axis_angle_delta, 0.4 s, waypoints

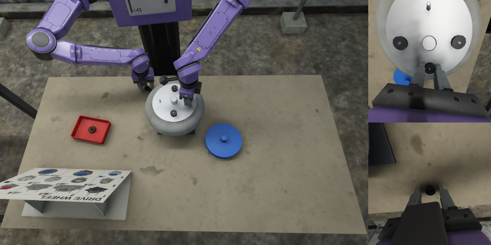R 323 -80 20, 0 0 -100, -3 -100 0, 46. L 504 109 168, 0 0 -100, -95 32 0, 25. Base. Camera 967 68 957, -42 1 -91, 10 99 -3

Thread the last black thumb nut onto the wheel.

right position: 0.1 0.0 -0.5; rotation: 0.36 -0.93 -0.10 0.1; gripper: 0.0
left position: 0.0 0.0 -0.2; rotation: 0.00 0.00 -1.00 60.6; gripper: 0.0
base: 0.0 0.0 0.0
